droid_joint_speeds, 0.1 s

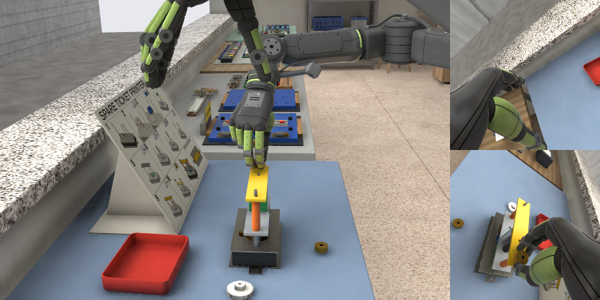R joints 94 66 -96 82 123 -68 -63, 495 -346 154, 0 -1 -100, 32 95 -1, 17, tips 16 30 124, 24 63 125, 6 62 125, -10 43 56, -22 42 51. L joints 111 20 -73 80 -107 98 -124, 551 67 410, 0 0 -100, -100 0 0, 96, tips 15 12 123, 21 -106 124, 4 -106 125, -13 -107 122, -28 -104 102. Torso joints 417. Base. Camera 503 618 513, 6 -94 -33, -100 -5 -3

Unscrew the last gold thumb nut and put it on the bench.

[-0.15, -0.78, 0.21, -1.11, 0.06, -1.51, -1.92, 0.98, 0.000, 0.000, 0.000, 0.000, 0.000, 0.000, 0.000, 0.000, 0.000, 0.000, 0.000, 0.000, 0.000, 0.000, 0.000, 0.00, 0.00, 0.00, 0.01, 0.00, 0.00, 0.00, 0.00, 0.000, 0.000, 0.000, 0.000, 0.000, 0.000, 0.000, 0.000, 0.000, 0.000, 0.000, 0.000, 0.000, 0.000, 0.000, 0.000, 0.000, 0.000, 0.00]
